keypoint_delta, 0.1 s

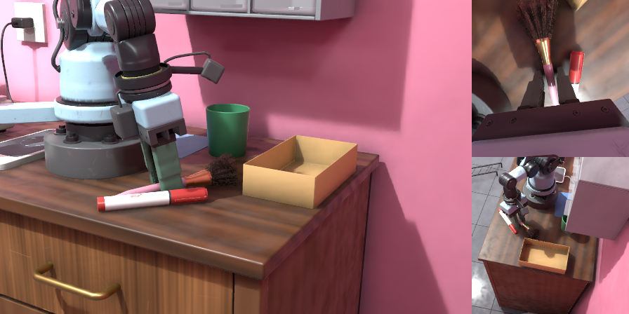R -86 245 703, 17 98 12, 48 3 -88, 25. Camera 1042, 1 29 96, 100 -2 0

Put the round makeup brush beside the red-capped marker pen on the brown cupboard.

R500488500501500499501499499
